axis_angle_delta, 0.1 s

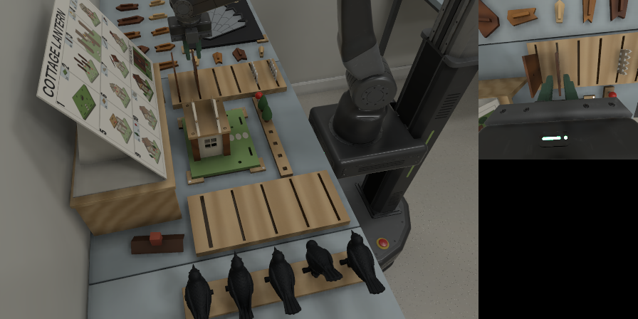R 530 -197 136, 0 -14 -99, -100 -2 0, 20. Base. Camera 569 724 763, -11 -62 -77, -98 20 -2

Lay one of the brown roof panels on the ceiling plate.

position: 0.0 -0.2 -1.8
base: 0.0 0.0 0.0
